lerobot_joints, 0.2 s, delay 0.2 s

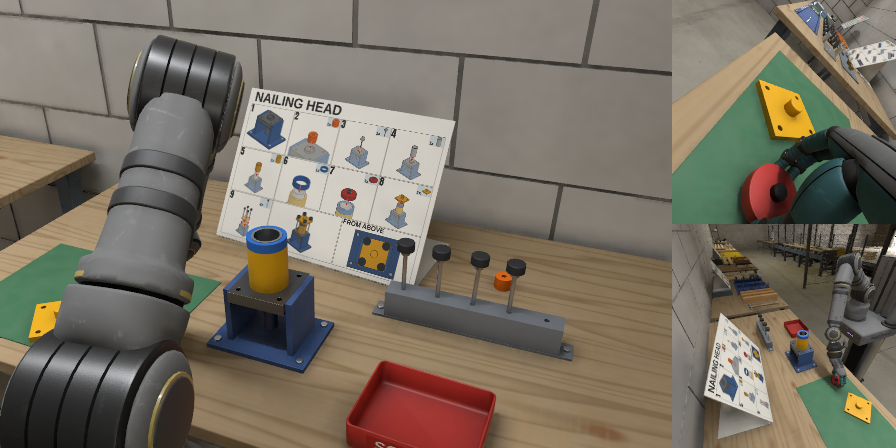R joints -10 46 23 106 59 16 -110, 407 304 23, 0 0 -100, 20 98 0, 44, tips 12 10 105, 20 67 105, 5 67 105. Torso joints 568. Base. Camera -174 -268 605, 82 33 -47, 38 -92 0
{"j1.pos": -9.8, "j2.pos": 45.6, "j3.pos": 23.4, "j4.pos": 106.2, "j5.pos": 58.7, "j6.pos": 15.5, "j7.pos": -110.1, "grip.pos": 55, "thumb_x.pos": 12.3, "thumb_y.pos": 10.3, "thumb_z.pos": 104.5, "index_x.pos": 20.3, "index_y.pos": 67.2, "index_z.pos": 105.4, "middle_x.pos": 5.5, "middle_y.pos": 67.5, "middle_z.pos": 105.1, "t1.pos": 568.1, "forward.pos": 0.0, "left.pos": 0.0, "turn_left.pos": 0.0}

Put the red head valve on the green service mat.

{"j1.pos": -10.3, "j2.pos": 45.6, "j3.pos": 23.0, "j4.pos": 105.8, "j5.pos": 58.1, "j6.pos": 16.1, "j7.pos": -109.7, "grip.pos": 59, "thumb_x.pos": 12.4, "thumb_y.pos": 9.2, "thumb_z.pos": 104.5, "index_x.pos": 20.3, "index_y.pos": 68.4, "index_z.pos": 105.4, "middle_x.pos": 5.5, "middle_y.pos": 70.1, "middle_z.pos": 105.2, "t1.pos": 568.0, "forward.pos": 0.0, "left.pos": 0.0, "turn_left.pos": 0.0}
